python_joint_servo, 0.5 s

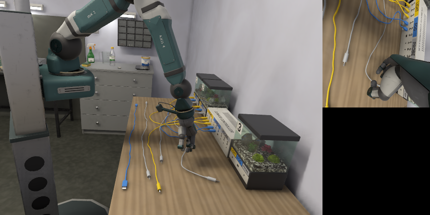R joints 49 47 108 7 -75, 371 -400 67, -37 -46 -81, 83 23 -51, 13, tips 17 27 107, 17 66 107, 6 44 74. Torso joints 718. Base. Camera -91 -897 491, 53 77 -35, 84 -54 8
arm.servo_j([0.853, 0.826, 1.885, 0.123, -1.315])
arm.gripper.move(0.013)
arm.move_thumb(0.017, 0.027, 0.107)
arm.move_index(0.017, 0.066, 0.107)
arm.move_middle(0.006, 0.044, 0.074)
torso.move(0.718)
base.move(0.000, 0.000, 0.000)

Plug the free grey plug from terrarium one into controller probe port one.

arm.servo_j([0.841, 0.849, 2.302, -0.697, -0.872])
arm.move_thumb(0.018, 0.027, 0.106)
arm.move_index(0.018, 0.067, 0.107)
